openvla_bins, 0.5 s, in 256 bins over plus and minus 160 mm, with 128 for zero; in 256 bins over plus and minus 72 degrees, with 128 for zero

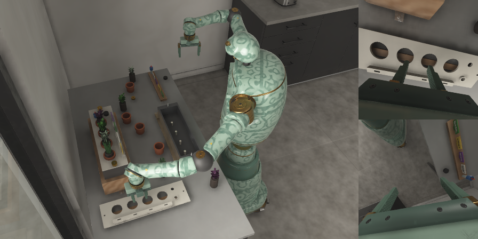R 63 -414 2073, 0 69 72, -99 10 -9, 110. L -185 367 1535, 1 69 72, 94 -25 22, 48. Base. Camera 1438, 0 -69 -72

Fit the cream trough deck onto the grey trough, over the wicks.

128 128 128 128 128 128 255 125 144 148 128 128 128 110 128 128 128
